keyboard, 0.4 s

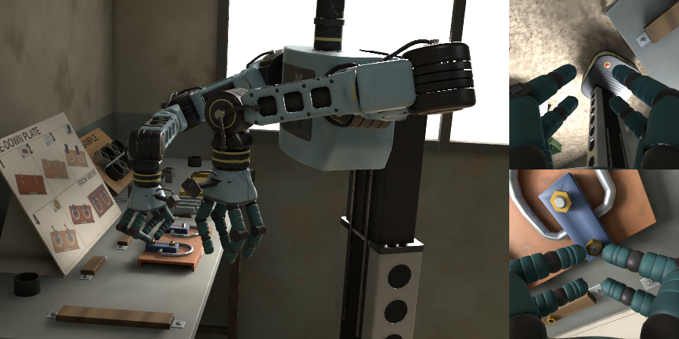R -216 514 1361, 0 100 0, -60 0 -80, 12, tips 19 -14 109, 19 14 109, -19 14 109, -19 -14 109. L -26 375 987, 1 100 -1, -70 1 72, 33, tips 19 25 131, 19 -25 131, -19 -25 131, -19 25 131. Base. Camera 546, 1 24 97, 100 -4 0

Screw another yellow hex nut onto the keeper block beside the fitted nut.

R> f1 s15 q49
